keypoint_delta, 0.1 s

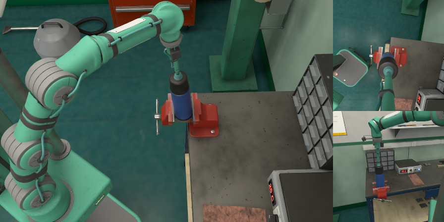R 24 983 748, 12 99 2, 95 -12 29, 0. Camera 1297, -2 85 53, 100 2 0

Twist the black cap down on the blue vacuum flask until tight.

R497525500495501496495502496
